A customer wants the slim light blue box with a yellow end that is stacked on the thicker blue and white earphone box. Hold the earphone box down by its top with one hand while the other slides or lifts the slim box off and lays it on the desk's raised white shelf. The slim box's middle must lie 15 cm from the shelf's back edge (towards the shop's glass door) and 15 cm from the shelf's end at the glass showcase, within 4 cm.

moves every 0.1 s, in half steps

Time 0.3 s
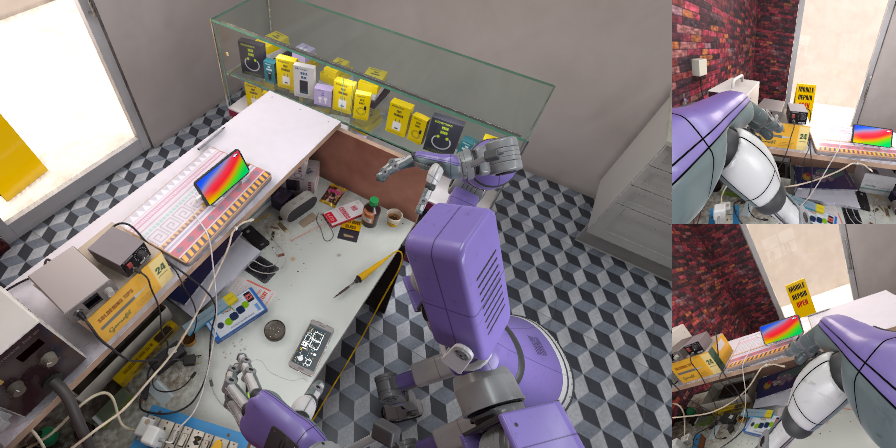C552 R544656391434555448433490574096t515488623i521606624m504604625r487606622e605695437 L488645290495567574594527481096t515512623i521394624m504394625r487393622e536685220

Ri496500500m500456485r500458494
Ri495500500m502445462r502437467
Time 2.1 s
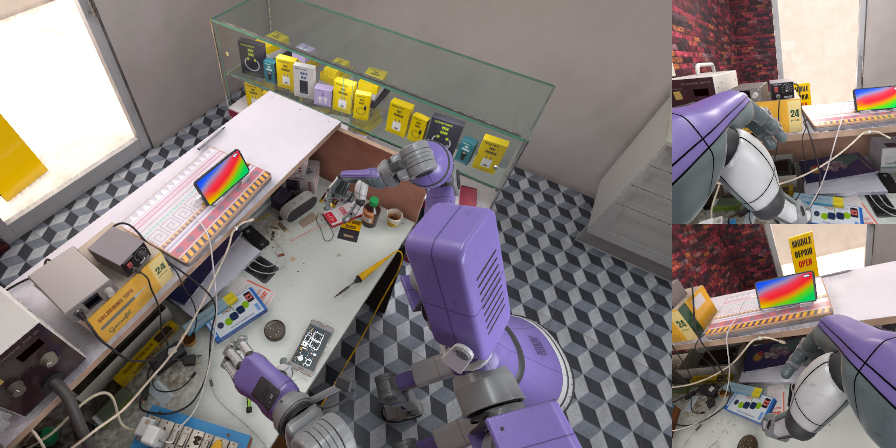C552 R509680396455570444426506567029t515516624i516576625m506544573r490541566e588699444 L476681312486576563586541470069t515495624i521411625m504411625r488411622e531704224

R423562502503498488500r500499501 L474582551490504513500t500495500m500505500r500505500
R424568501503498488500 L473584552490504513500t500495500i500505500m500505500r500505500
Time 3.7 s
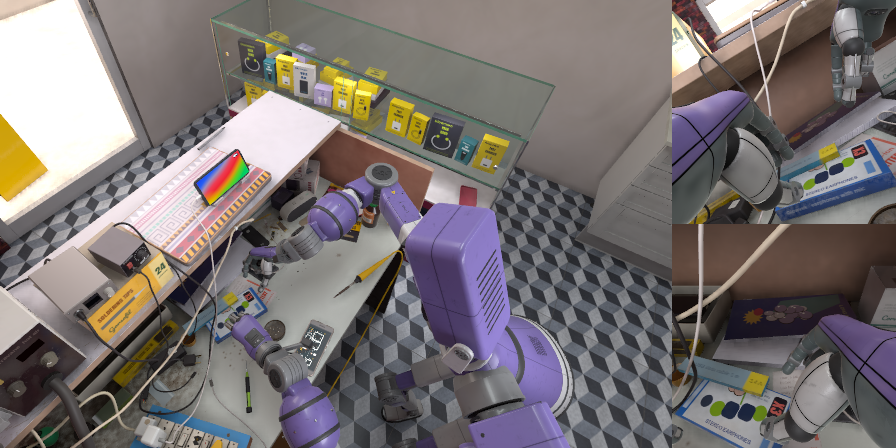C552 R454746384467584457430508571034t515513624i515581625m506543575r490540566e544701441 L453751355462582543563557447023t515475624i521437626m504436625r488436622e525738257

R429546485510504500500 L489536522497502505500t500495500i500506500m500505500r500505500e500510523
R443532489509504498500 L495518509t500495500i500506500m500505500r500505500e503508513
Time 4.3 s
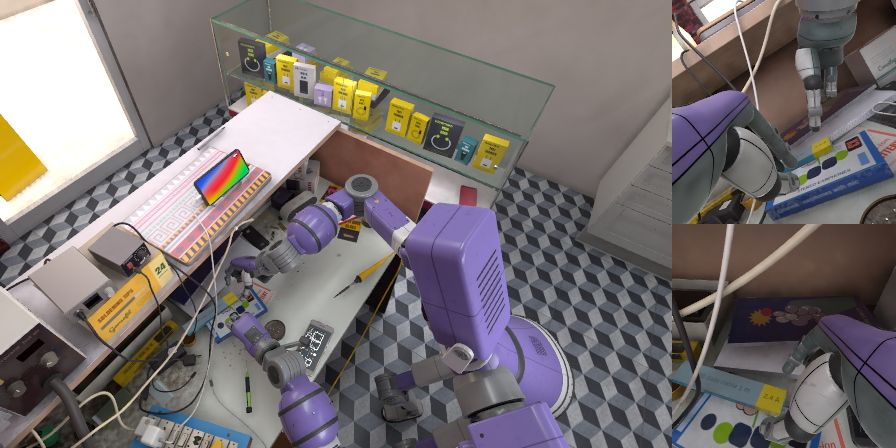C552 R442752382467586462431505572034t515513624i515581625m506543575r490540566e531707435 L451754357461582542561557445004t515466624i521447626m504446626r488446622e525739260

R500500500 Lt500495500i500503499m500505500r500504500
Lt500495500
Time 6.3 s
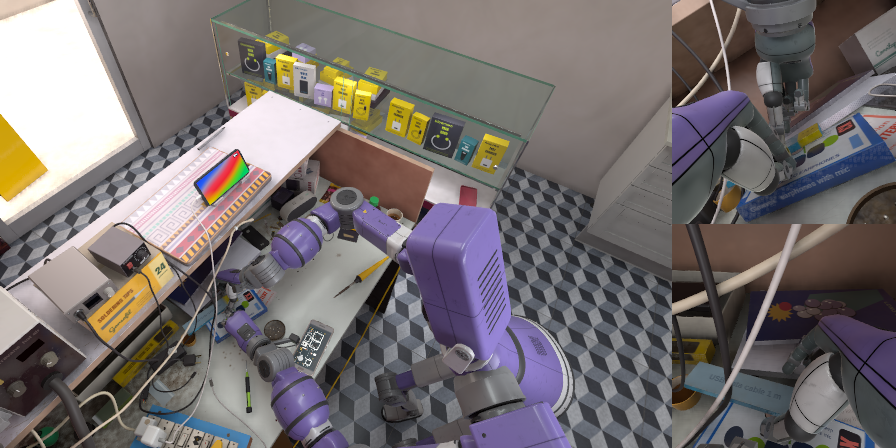C552 R432761377467586462432505573034t515513624i515581625m506543575r490540566e521712427 L444765364460581543560559445000t513453621i517447626m505451625r488453622e522737270

Lt503493498i502511496m499504499
Rt500502500i500499500 Lt502498500i503509497m500503499
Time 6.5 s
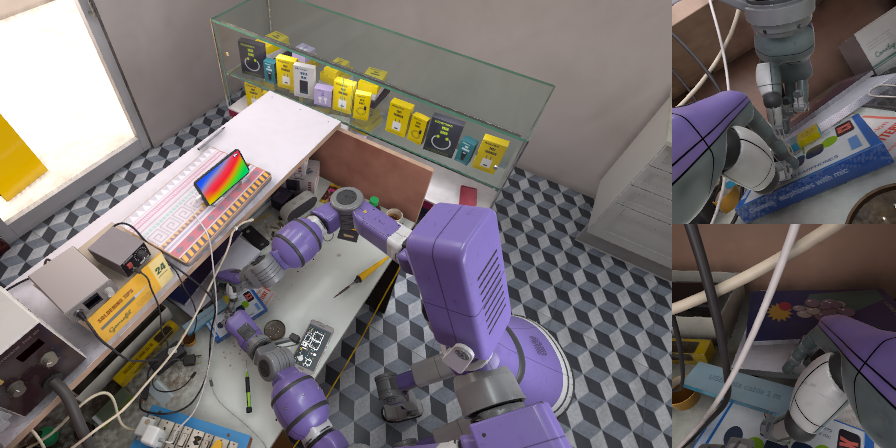C552 R432761377467586462432505573034t515513624i515581625m506543575r490540566e521712427 L444765364460581543560559445000t514453622i522448626m503451625r488453622e522737270

R497504500t500503500i500498500 Lt501501500i499506498m501502499
R497508500t500509499i500492500m500500498r500501499 Lt501503501i499504499m500501500
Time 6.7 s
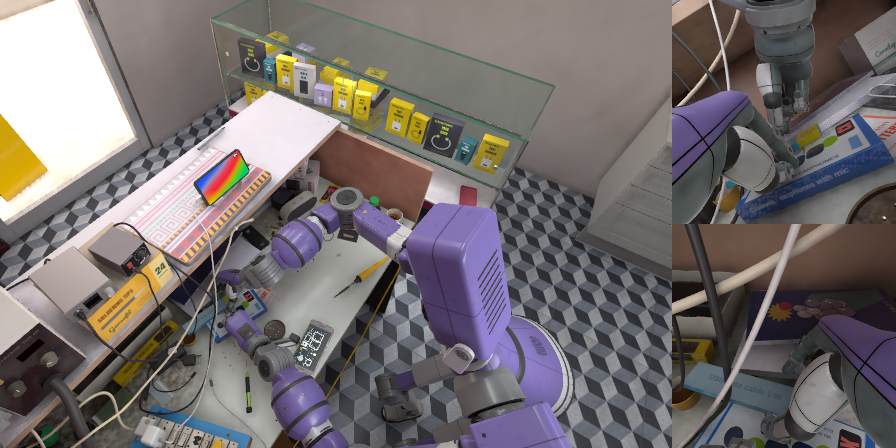C552 R431761377467586462432505573031t515515624i515579625m506543575r490540566e521713427 L444765364460581543560559445000t514454622i522448626m504451625r488453622e522737270

R497514500t500502500i500498500m500500499r500501500 Lt501500500i499506498m500502500
R497520500t500506500i500494500r500500499
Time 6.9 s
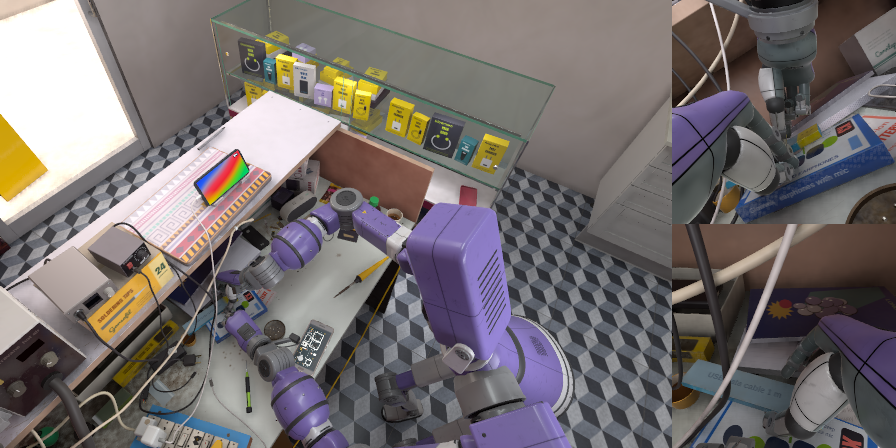C552 R431763377467586462432505573026t515518624i515576625m506543573r490541566e521713427 L444765364460581543560559445000t514454622i522448626m504451625r488453622e522737270

R496520498t501512498i501488498m500500497r500500497
R494516499500498500500t500503500i500495500m500500501r500500501e496498498 Lt501499500i499507497
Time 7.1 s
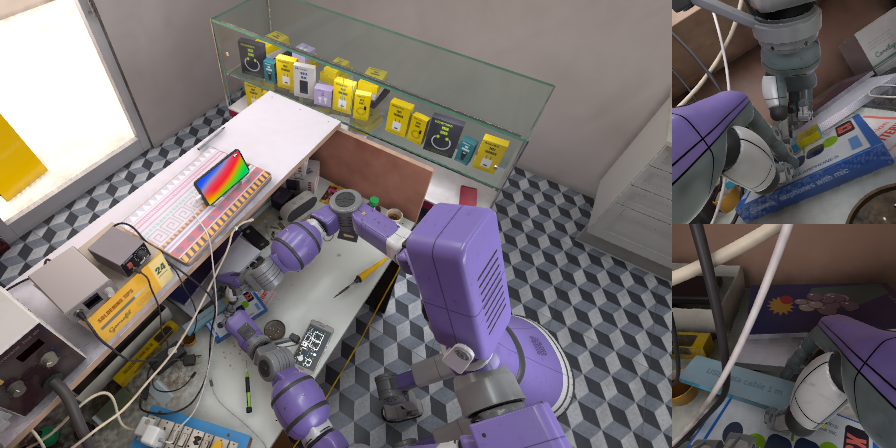C552 R431765376467586462431505573017t516524623i516570624m506543572r490540564e520714426 L444765364460581543560559445000t514454622i522448626m504451625r488453622e522737270

R496508501t499502501i499497501
R498506501t500504500i500496500m500500501r500500501
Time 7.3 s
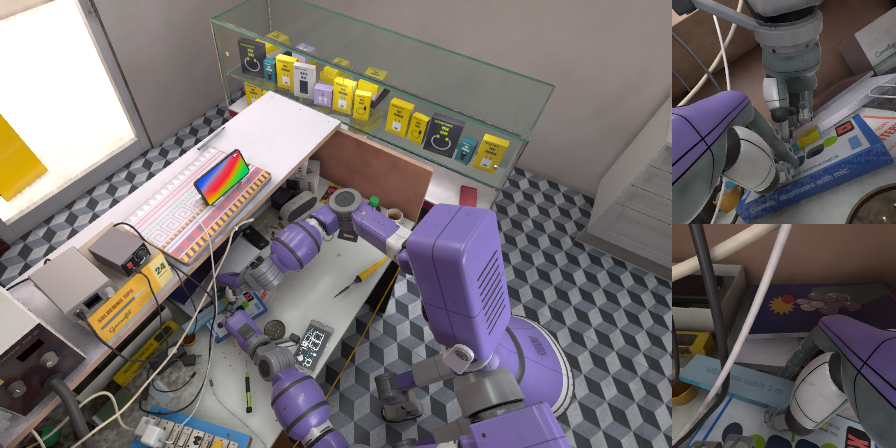C552 R431765376467586462431505572018t516524624i515571626m506543574r490540566e520713426 L444765364460581543560559445000t514454622i522448626m504451625r488453622e522737270

Rt500514497i501486497m500500497r500500497
Rt501522493i503478493
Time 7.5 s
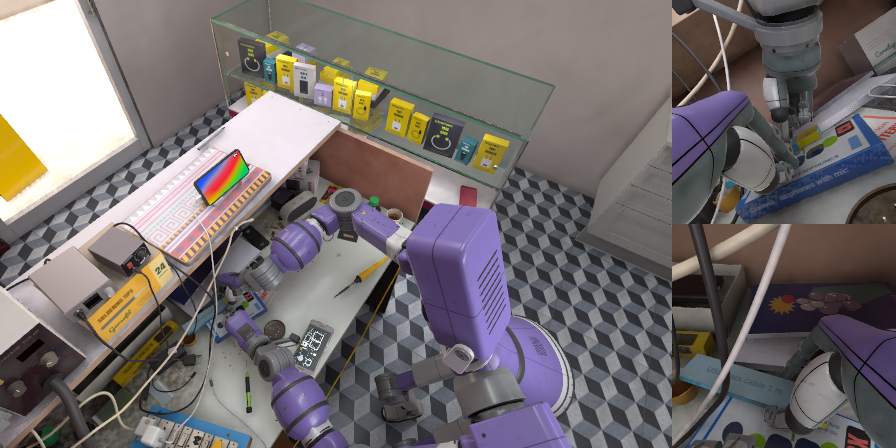C552 R431765376467586462431506572016t516525624i515569625m506543572r490540564e520713426 L444765364460581543560559445000t514454622i522448626m504451625r488453622e522737270

Ri503480493m500500497r500500497
Rt501524493i503477493m500500497r500500497
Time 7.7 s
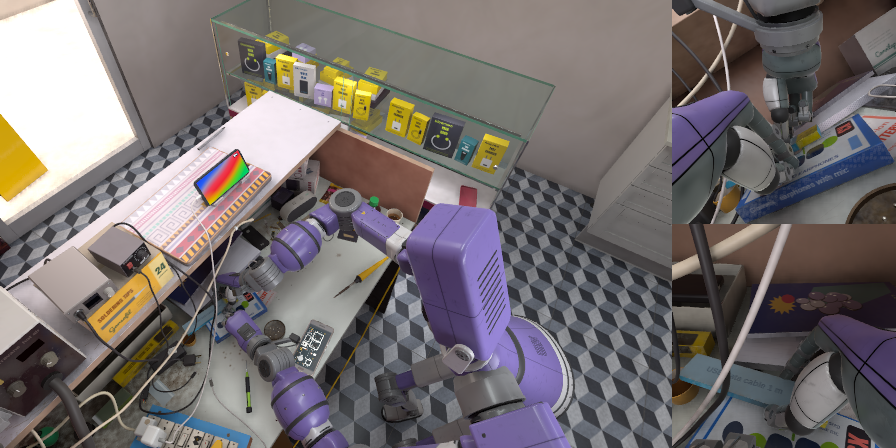C552 R431765376467586462431506572015t516525624i516568625m506543570r490540562e520713426 L444765364460581543560559445000t514454622i522448626m504451625r488453622e522737270

R498504501m500500497
Rm500500497r500500497
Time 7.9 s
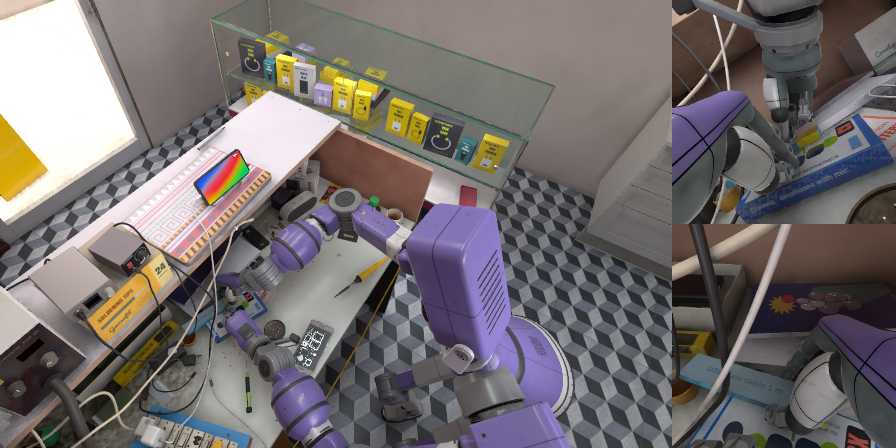C552 R431765376467586462431506572015t516525624i515568625m506543568r490541561e520713426 L444765364460581543560559445000t514454622i522448626m504451625r488453622e522737270

R500500503m500500497r500501497
R502494503
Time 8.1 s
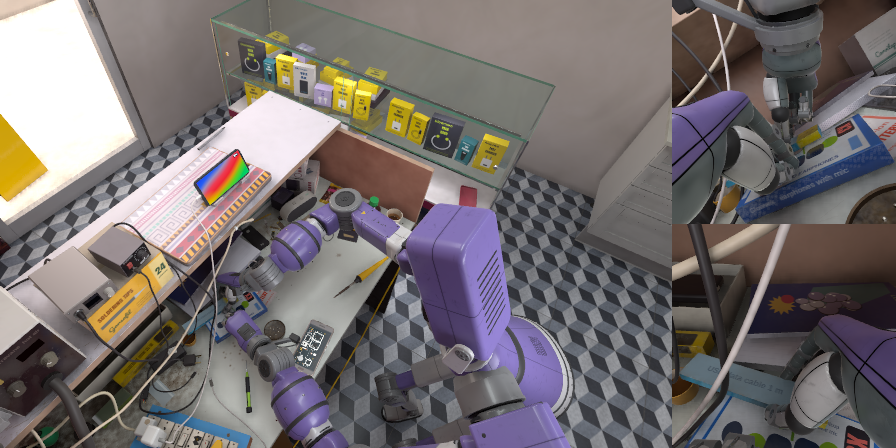C552 R431765377467586462431506572015t516526624i515568625m506543566r490541559e520713427 L444765364460581543560559445000t514454622i522448626m504451625r488453622e522737270

R508486507m500500497r500501498
R516480510500500503500
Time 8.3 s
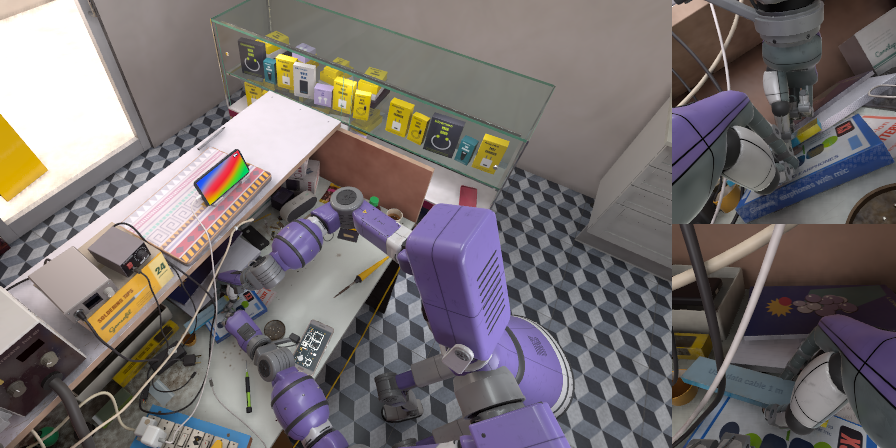C552 R432763377467586462431505572015t516526624i515568625m506543564r490542557e521712427 L444765364460581543560559445000t514454622i522448626m504451625r488453622e522737270

R529480518498500504500t501523493i504477492m500501498r500501498
R538482526495502504500
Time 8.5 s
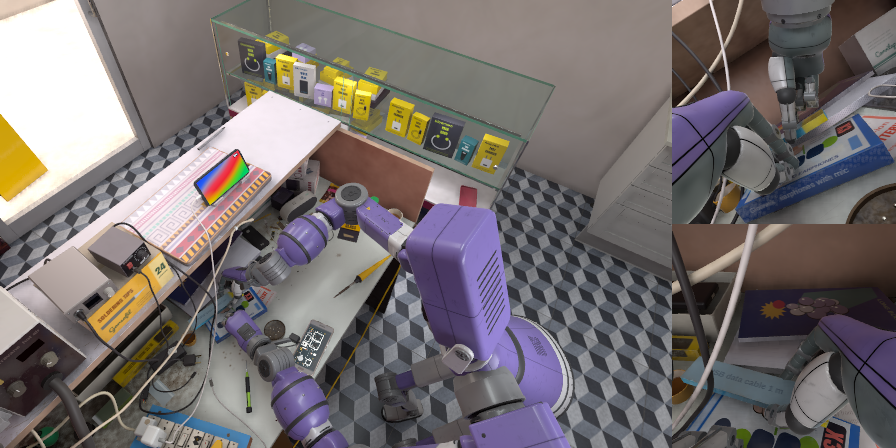C552 R436760380465585461431505572015t516526624i515568625m506544563r490542556e524711430 L444765364460581543560559445000t514454622i522448626m504451625r488453622e522737270

R538486526495500504500
R531490519497500502500
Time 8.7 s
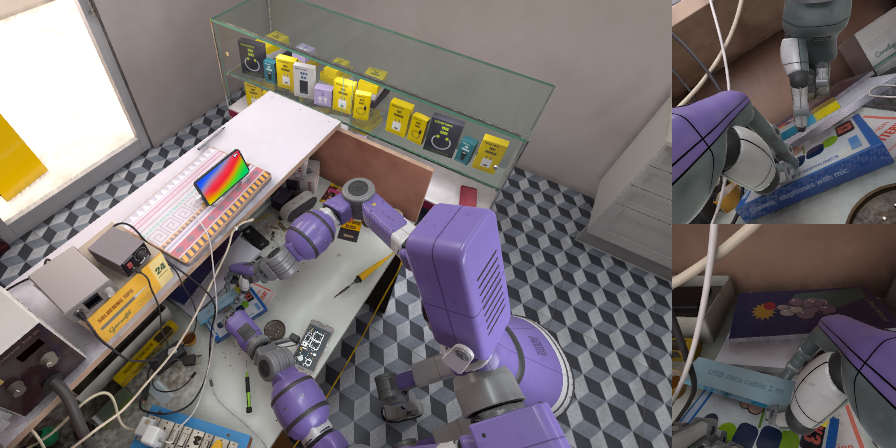C552 R440759382464584460431505572015t515526624i515568625m506544563r490543556e529709434 L444765364460581543560559445000t514454622i522448626m504451625r488453622e522737270

R519496511
hold
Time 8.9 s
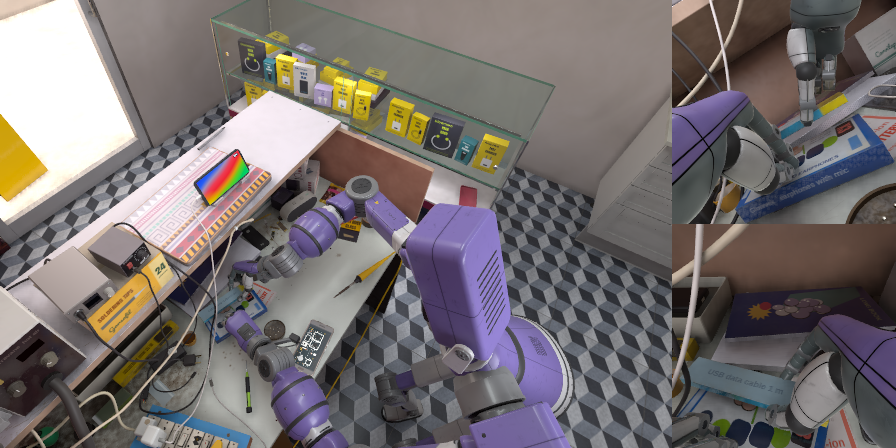C552 R442758383463584460431505573015t515526624i515568625m506544563r490543556e531709435 L444765364460581543560559445000t514454622i522448626m504451625r488453622e522737270

hold
hold
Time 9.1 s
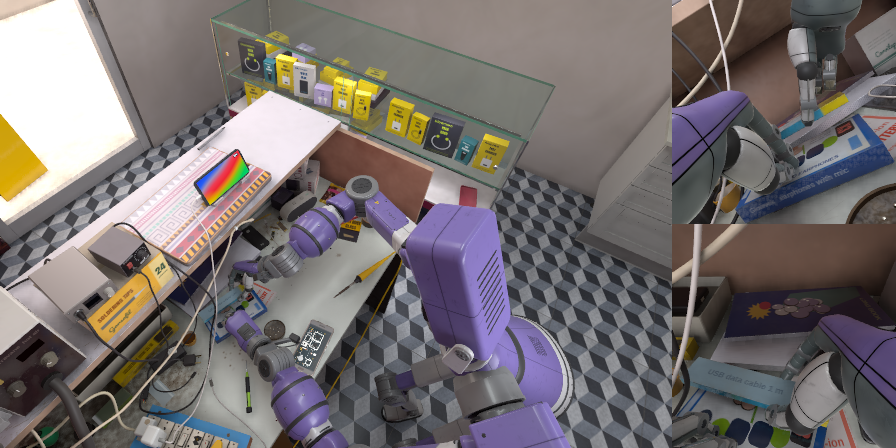C552 R442758383464584460431505573015t515526624i515568625m506544563r490543556e532708435 L444765364460581543560559445000t514454622i522448626m504451625r488453622e522737270

hold
hold
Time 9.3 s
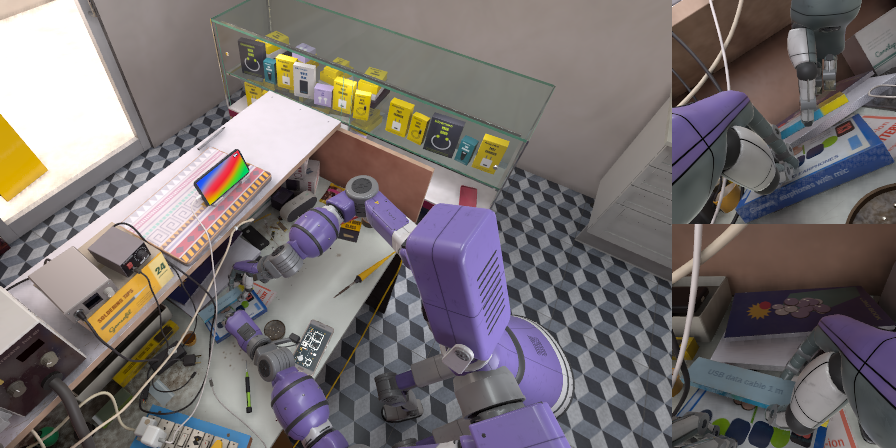C552 R442758383464584460431505573015t515526624i515568625m506544563r490543556e532709435 L444765364460581543560559445000t514454622i522448626m504451625r488453622e522737270

R496502501
hold
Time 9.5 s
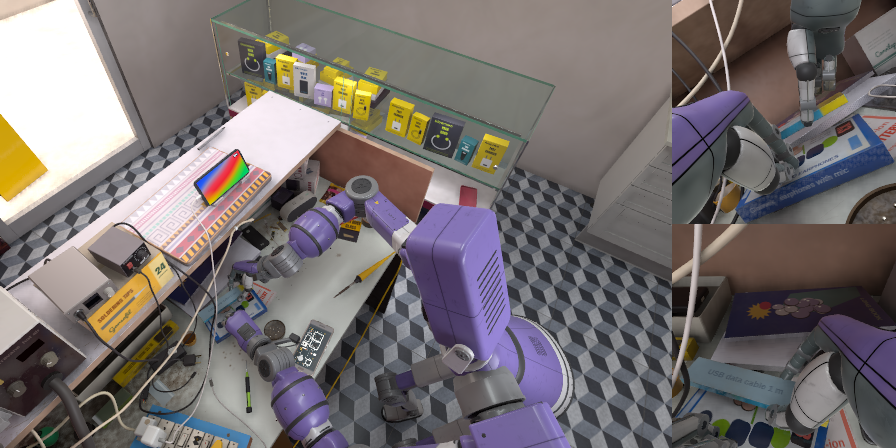C552 R441759383464584460431505573015t515526624i515568625m506544563r490543556e531709435 L444765364460581543560559445000t514454622i522448626m504451625r488453622e522737270

hold
R501500502
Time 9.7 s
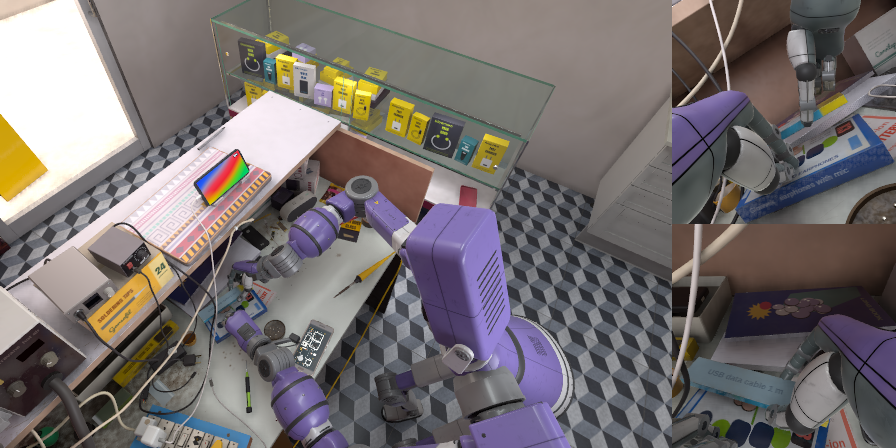C552 R442759383464584460431505573015t515526624i515568625m506544563r490543556e531709435 L444765364460581543560559445000t514454622i522448626m504451625r488453622e522737270

R506500508
R515498516
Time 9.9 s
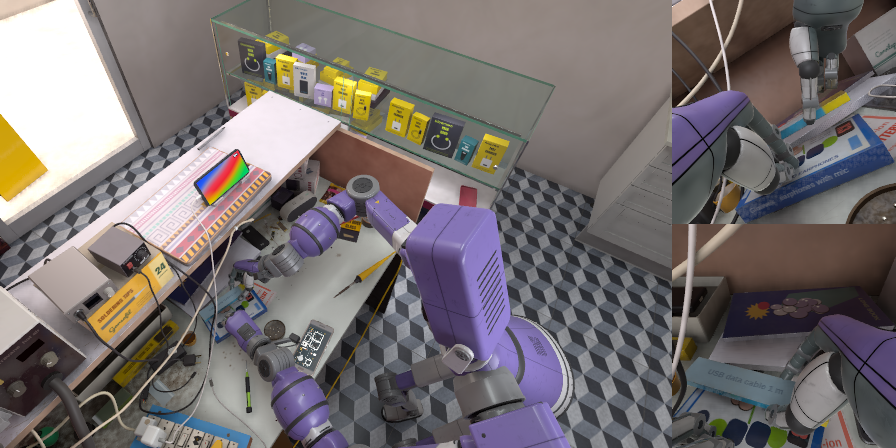C552 R443758384464584460431505573015t515526624i515568625m506544563r490543556e532708436 L444765364460581543560559445000t514454622i522448626m504451625r488453622e522737270

R528492526
R543484538
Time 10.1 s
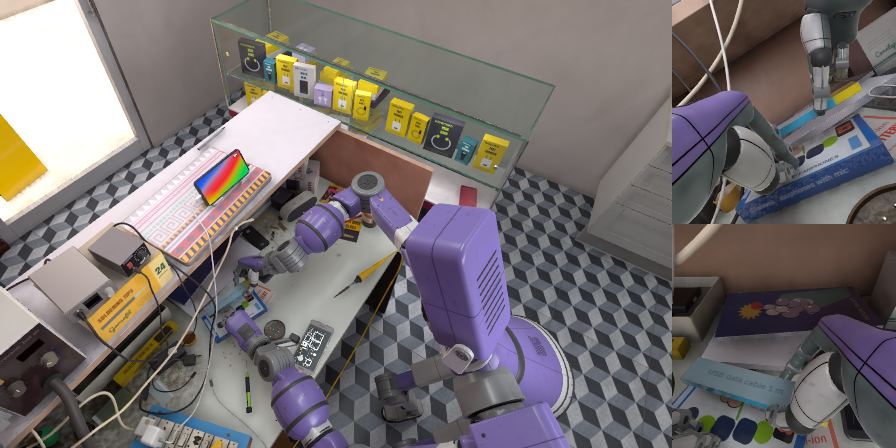C552 R446757387464584460431505573015t515526624i515568625m506544563r490543556e536707438 L444765364460581543560559445000t514454622i522448626m504451625r488453622e522737270

R554470546497502500500
R565458553497504500500 Le497494500
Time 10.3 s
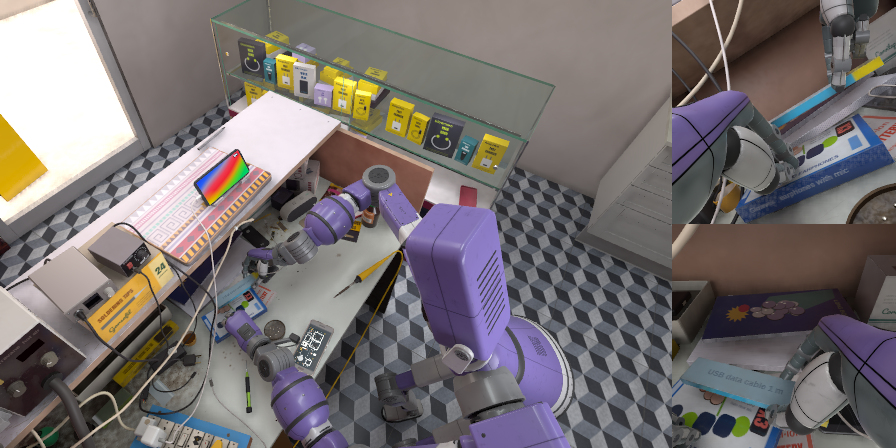C552 R453753393463584460432505573015t515526624i515568625m506544563r490543556e543703441 L444765364460581543560559445000t514454622i522448626m504451625r488453622e522737270

R568448551499504498500 L499512498
R568442548498506497500 L500510497
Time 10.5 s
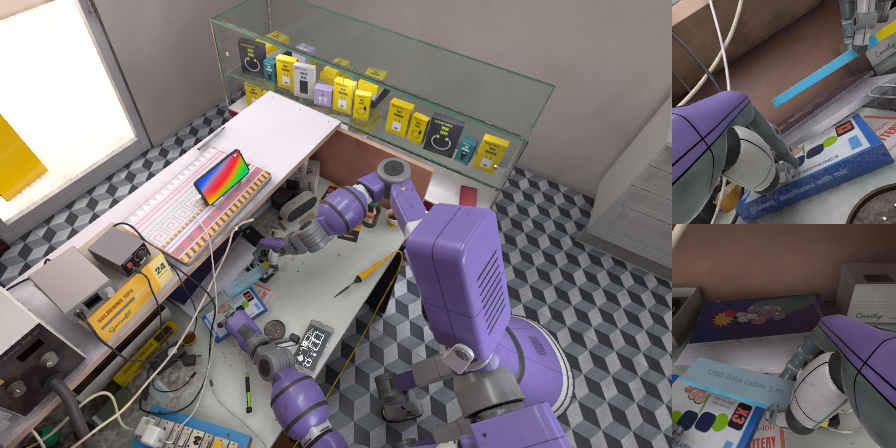C552 R461747398462584460434506575015t515526624i515568625m506544563r490543556e553699444 L444765364460581543560559445000t514454622i522448626m504451625r488453622e522736270

R564442546499506498500 L502502496e495490494
R566442545499504498500e590472508 L503492495e493484488
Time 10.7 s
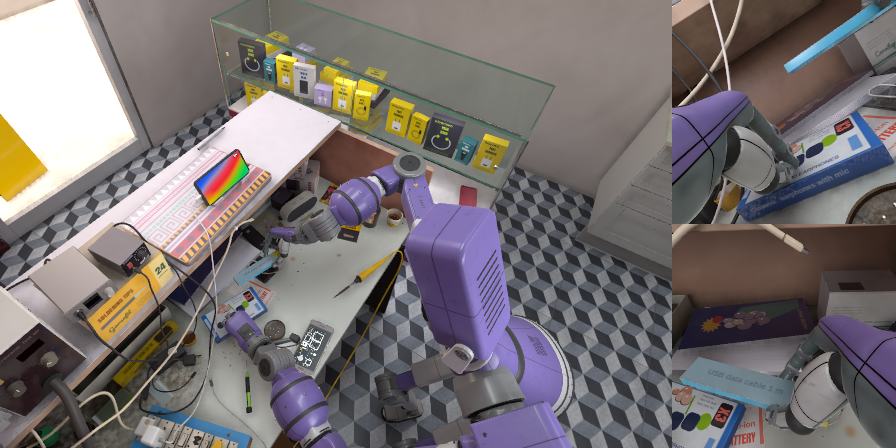C552 R468741403462584461436506576015t515526624i515568625m506544563r490543556e563694445 L445765363460581542560558445000t514454622i522448626m504451626r488453622e521735269

R562440540499504498500 L509478493
R562436540499506498500 L516464485t502498500i499506498m500501499r500496500
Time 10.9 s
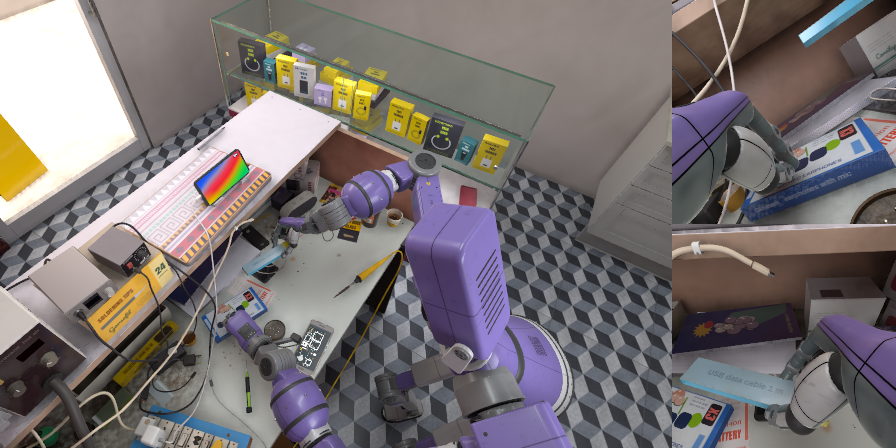C552 R475734408461584461437507577015t515526624i515568625m506544563r490543556e572692445 L446762363460582542561558445000t514455622i522448626m504451626r488453622e521734267

R561434538499506498500 L526454472t502496500
R557434534497506500500 L538454457m500500499
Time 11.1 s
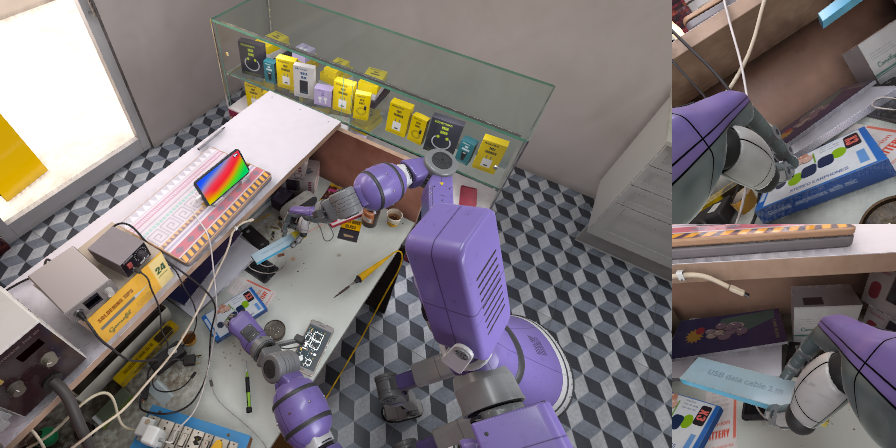C552 R481727412460583462439507579015t515526624i515568625m506544563r490543556e582689444 L449757359460581542561558445000t514454623i522448626m503451625r488449622e521733262

R555434533497506500500e570496485 L545458447t501511503i500493501m499488502r499486503
R553430535498506501500 L550460437t500538505i500468503m498463504r498467505
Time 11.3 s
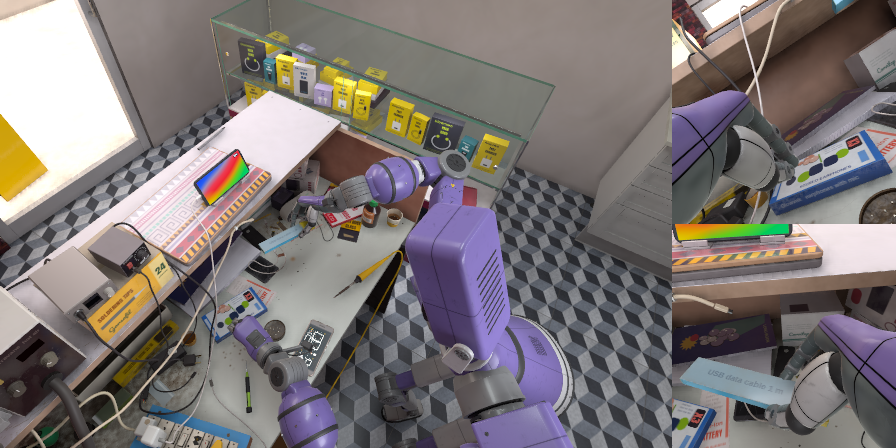C552 R487720415459583462441508580015t515526624i515568625m506544563r490543556e589689443 L454752353460581542561558445000t515459624i522444627m503444627r487441624e523733255

R550426537498508501500 L554460429t499554501i500455500m498453501r499455501
R547426540500510500500 L555462428t500546497i499460497m502458497r501459497e527480415
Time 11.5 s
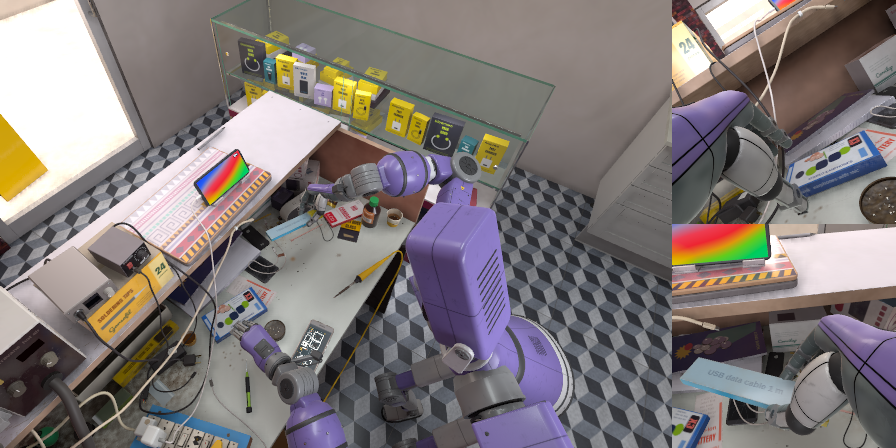C552 R492711420457582463444508582015t515526624i515568625m506544563r490543556e596688441 L460748345460581542560558446071t514496627i522411629m501410629r486410626e525732246

R540426545500510500500 L549466433t501525495i499476495
R534430547500508503500 L542472444m502490498r501490497
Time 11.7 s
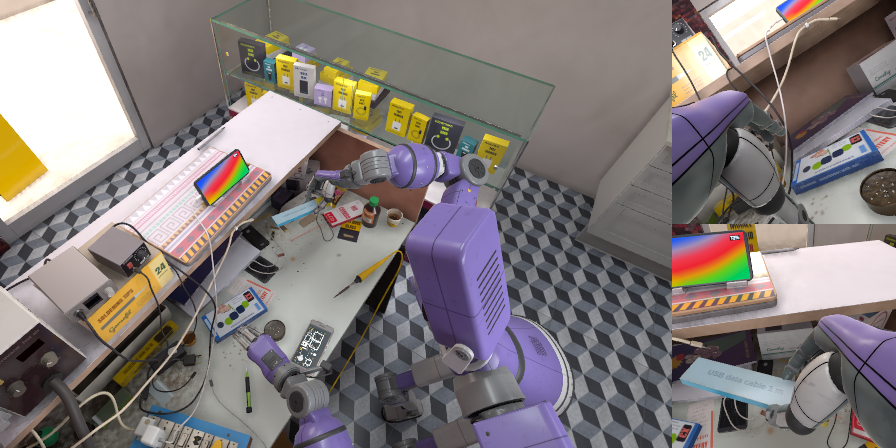C552 R497703424456582465447507584015t515526624i515568625m506544563r490543556e600688439 L465744338460581542560558446096t515510623i522397625m504396626r487395623e529730237

R527434553500510503500e515500493 L530480461
R520434561500512503500 L520488474r500499499
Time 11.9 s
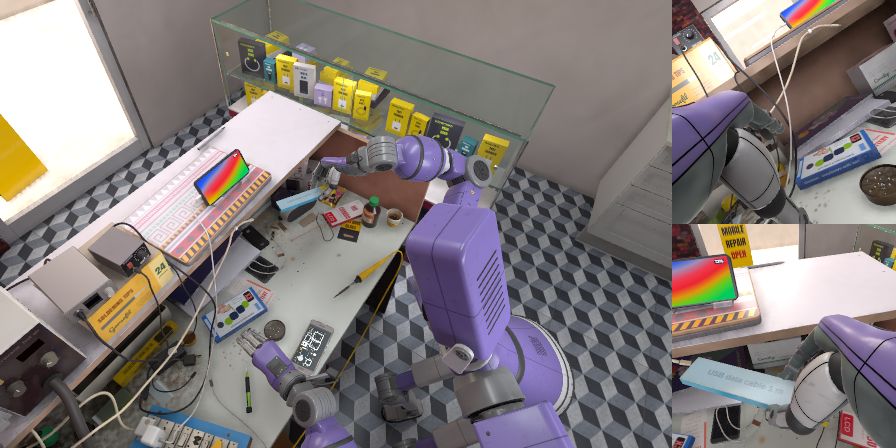C552 R500696431453582466450507586015t515526624i515568625m506544563r490543556e602687438 L469742334460581542560558445096t515512623i522395625m504394626r487394622e531728232

R510440571500514503500 L508494488
R504448576500514503500 L502498496
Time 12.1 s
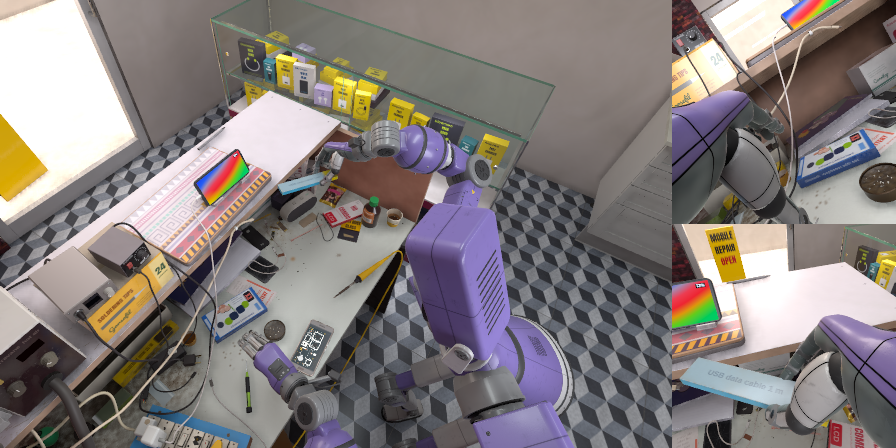C552 R500690439451581468455507589015t515526624i515568625m506544563r490543556e602686438 L469742333460581542561558445096t515512623i522395625m504394626r487393621e532728230

R495456578501514502500
R489464580501514502500
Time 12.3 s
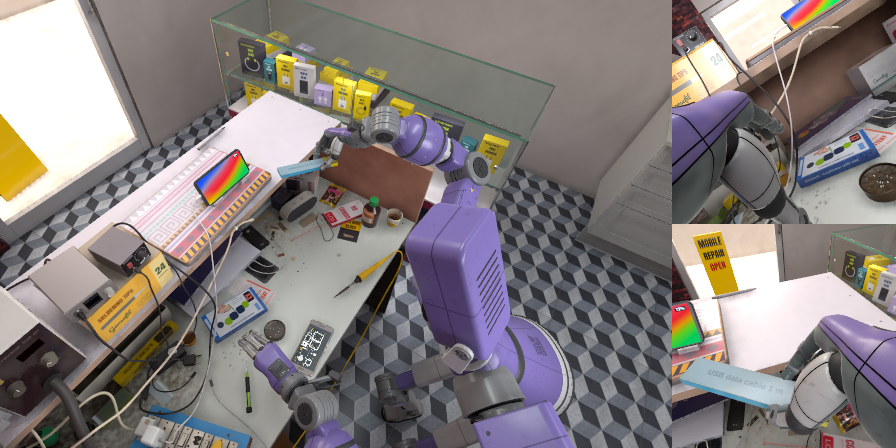C552 R500685447449581471459507591015t515526624i515568625m506544563r490543556e601684438 L469742333460581542561558445096t515512623i522395625m504394626r487393621e532728230

R481474586501514502500e470492511
R475482594502516503500e462494513
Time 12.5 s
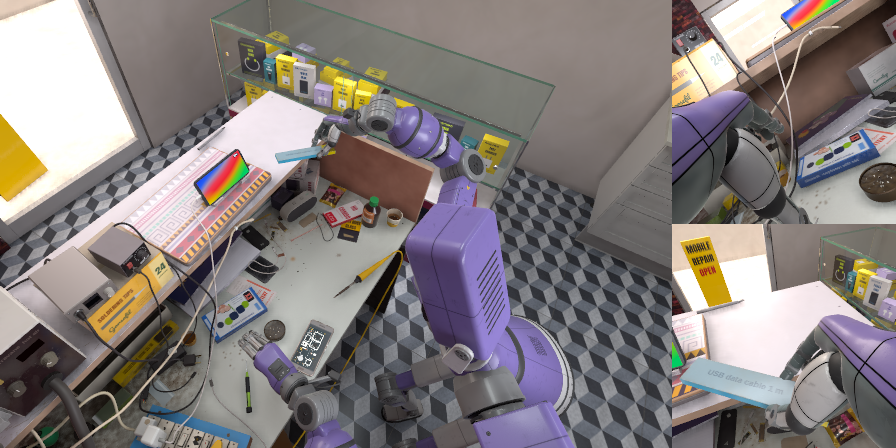C552 R498682457447581474463506593015t515526624i515568625m506544563r490543556e597683439 L469742333461581542561558445096t515512623i522395625m504394626r487393621e532728230

R469490599501516502500e456492512
R463498598503516500500e449490513
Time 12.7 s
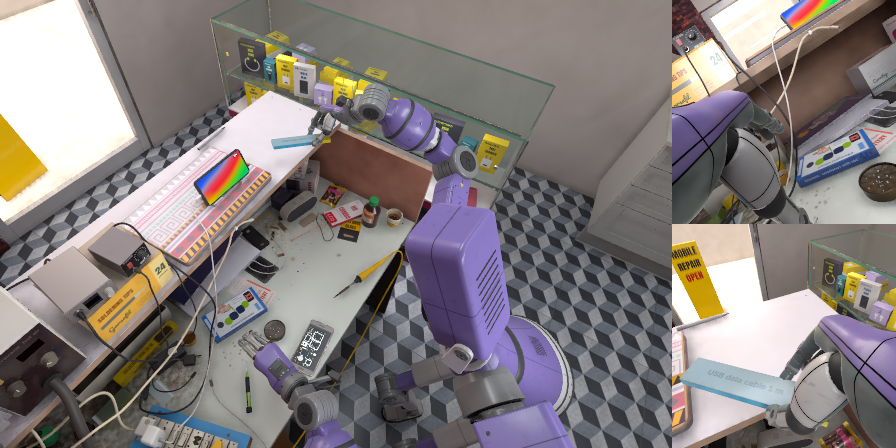C552 R494681468445581477469506595015t515526624i515568625m506544563r490543556e592682441 L469742333461582542561558445096t515512623i522395625m504394626r487393621e532728230

R461506592503516500500e450496511
R458514589503516500500e445498511
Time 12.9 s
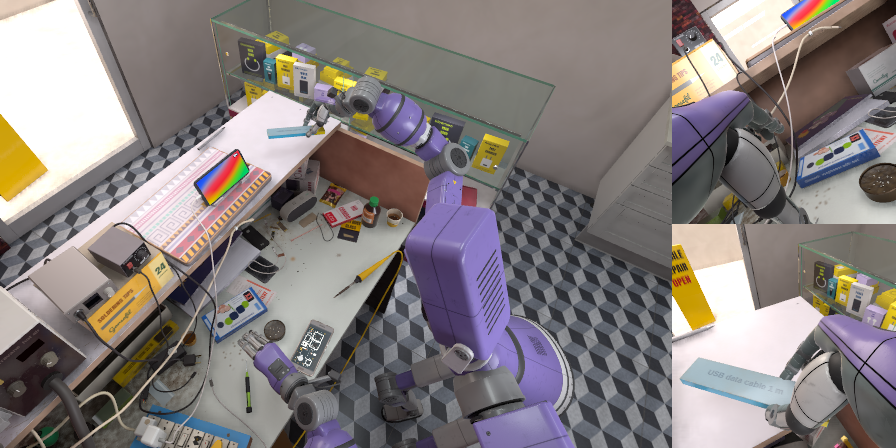C552 R490682478444581480474506596015t515526624i515568625m506544563r490543556e586681442 L469742333461582542561558445096t515512623i522395625m504394626r487393621e532728230

R454520590503516500500e435502511
R451526587504516499500e431506509
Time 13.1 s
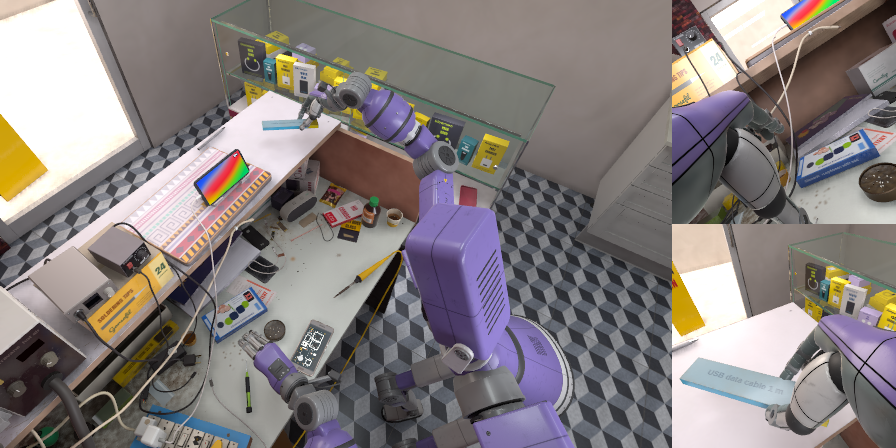C552 R485685488444581484479506598015t515526624i515568625m506544563r490543556e579681443 L469742333461582542561558445096t515512623i522395625m504394626r487393621e532728230

R452530581504516499500e428510506
R453534576504514499500
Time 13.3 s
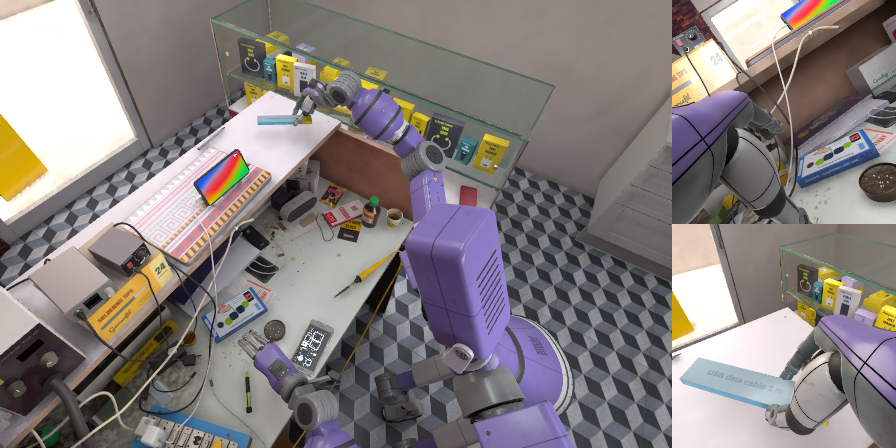C552 R480688497444582487485505599015t515526624i515568625m506544563r490543556e571682444 L469742333461582542561558445096t515512623i522395625m504394626r487393621e532728230

R460540562503512500500
R469544548503510500500
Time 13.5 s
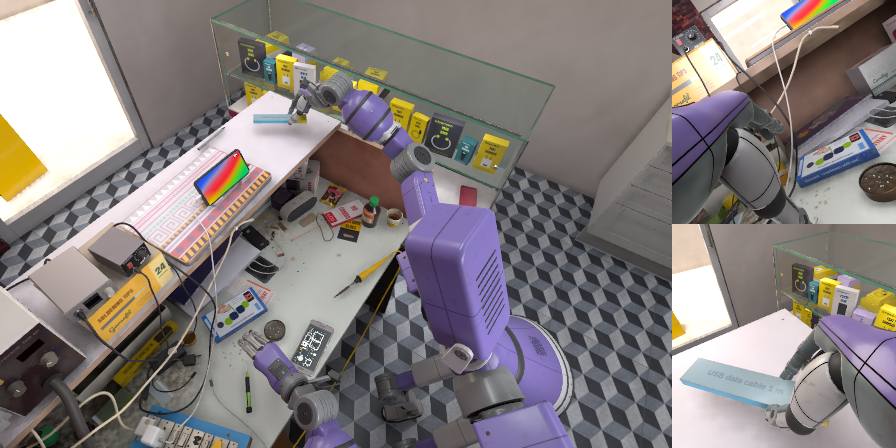C552 R476693503443582490488505599015t515526624i515568625m506544563r490543556e564684444 L469742333461582542561558445096t515512623i522395625m504394626r487393621e532728230

R480542529
R489540512
